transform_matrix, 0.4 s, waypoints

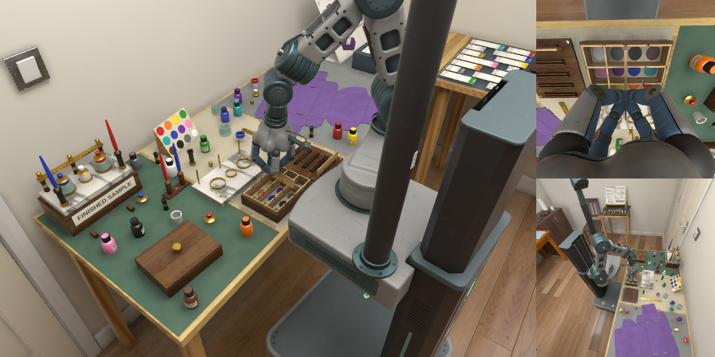R 337 40 861, 11 1 -99, 65 76 7, 3, tips 0 -11 156, 11 0 156, 0 11 156, -11 0 156. Base. Camera -266 662 1595, 53 -53 -67, -73 -68 -3
matrix: -0.754 0.649 0.105 0.337 0.653 0.757 0.006 0.040 -0.076 0.073 -0.994 0.861; gripper: 0.003; thumb: 0.000 -0.011 0.156; index: 0.011 0.000 0.156; middle: 0.000 0.011 0.156; ring: -0.011 0.000 0.156
base: 0.000 0.000 0.000

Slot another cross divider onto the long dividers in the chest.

matrix: -0.761 0.641 0.101 0.337 0.645 0.764 0.010 0.043 -0.071 0.073 -0.995 0.847; gripper: 0.000; thumb: 0.000 0.008 0.144; index: -0.019 0.000 0.133; middle: 0.000 -0.019 0.133; ring: 0.020 0.000 0.133
